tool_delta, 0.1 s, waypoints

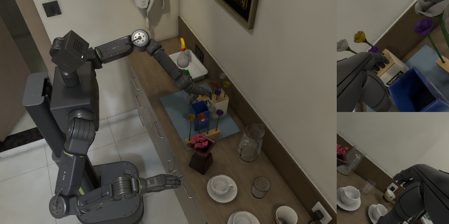R -46 1099 543, 51 85 13, 82 -53 21, 81, tips 13 -10 103, 18 89 104, 3 90 105, -11 90 102, -24 88 86. L 125 1186 1069, 0 100 0, -94 0 -33, 81, tips 13 22 97, 18 -100 97, 3 -101 99, -11 -101 95, -24 -98 78. Base. Camera 1394, -3 76 65, 100 4 0

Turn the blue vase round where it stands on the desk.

R500500501500500500500 L500499526500500500500t500500500i500501500m500500500r500499500l500500500 B500500500
